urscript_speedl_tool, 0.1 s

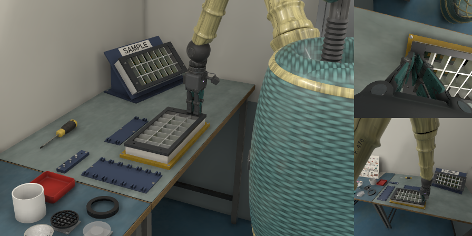R 79 720 1645, -3 100 1, -49 -1 -87, 7. Base. Camera 790, 1 42 91, 100 -2 0

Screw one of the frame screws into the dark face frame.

speedl(in_tool([0.002, -0.033, 0.000, 0.11, -0.02, 2.20]), a=5)
rq_move(255)
set_base([0.000, 0.000, 0.00])
